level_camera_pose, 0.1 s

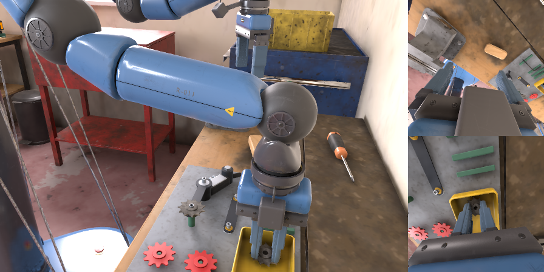R 101 373 368, 0 100 0, 97 0 -25, 20. L 113 200 783, 0 100 0, 25 0 -97, 94. Base. Camera 1202, 1 45 90, 100 -2 0
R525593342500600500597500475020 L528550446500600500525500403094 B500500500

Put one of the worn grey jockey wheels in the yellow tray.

R525593342500600500597500474035
